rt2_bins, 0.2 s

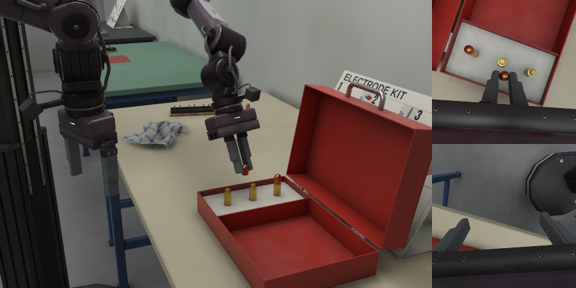R 336 -337 992, 0 0 -100, -87 50 0, 110. L 548 -76 926, 32 -27 -91, -63 -78 1, 15. Base. Camera 747 -990 1333, -26 90 -35, 96 27 -1

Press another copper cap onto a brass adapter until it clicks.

0 128 128 128 128 128 128 0 131 126 127 128 128 128 255 128 128 128
